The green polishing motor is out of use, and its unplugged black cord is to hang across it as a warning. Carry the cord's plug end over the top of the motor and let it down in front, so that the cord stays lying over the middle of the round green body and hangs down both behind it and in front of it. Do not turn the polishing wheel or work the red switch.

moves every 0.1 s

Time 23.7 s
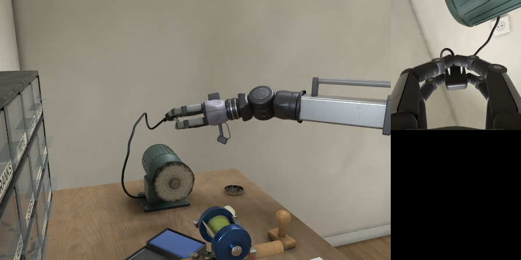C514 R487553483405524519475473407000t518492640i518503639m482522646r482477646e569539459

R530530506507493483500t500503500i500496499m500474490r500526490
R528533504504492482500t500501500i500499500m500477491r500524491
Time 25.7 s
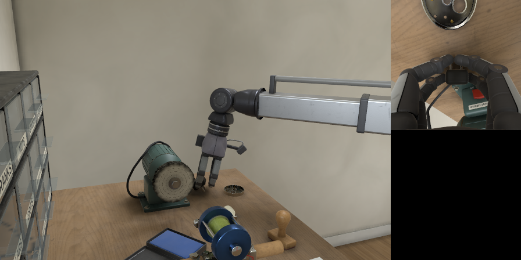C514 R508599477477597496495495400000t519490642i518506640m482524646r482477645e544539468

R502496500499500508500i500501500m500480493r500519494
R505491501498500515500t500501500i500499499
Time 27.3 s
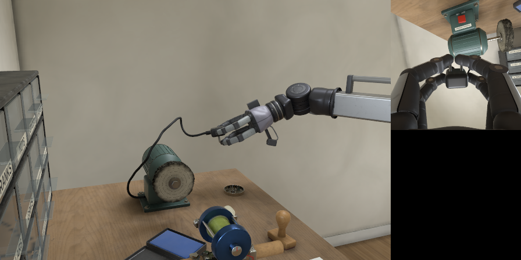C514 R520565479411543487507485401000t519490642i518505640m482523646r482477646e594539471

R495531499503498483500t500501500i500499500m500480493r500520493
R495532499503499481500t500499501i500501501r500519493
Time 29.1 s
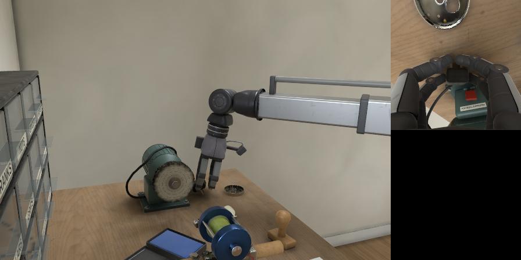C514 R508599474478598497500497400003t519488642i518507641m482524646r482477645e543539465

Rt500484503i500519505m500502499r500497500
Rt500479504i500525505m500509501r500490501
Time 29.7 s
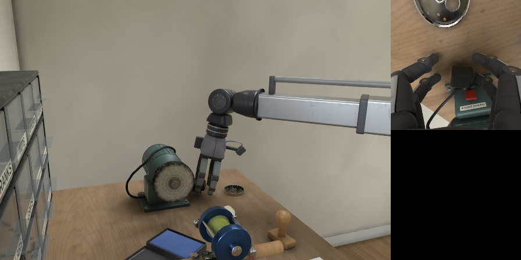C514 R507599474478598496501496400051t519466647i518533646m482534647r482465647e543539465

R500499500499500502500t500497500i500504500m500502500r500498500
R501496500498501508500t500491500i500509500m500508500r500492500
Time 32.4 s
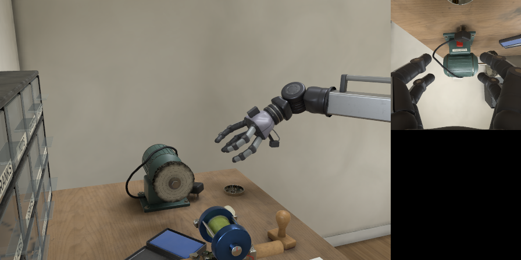C514 R524573479420556479525500403074t519455647i518545646m482545647r482455646e592539476

hold
hold
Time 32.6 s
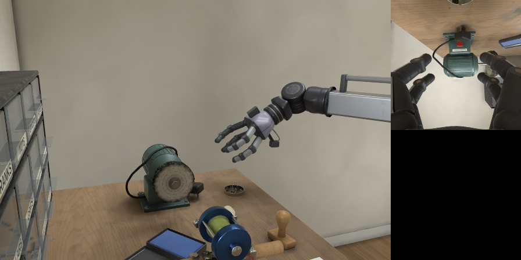C514 R524573479420556479525500403074t519455647i518545646m482545647r482455646e592539476

done
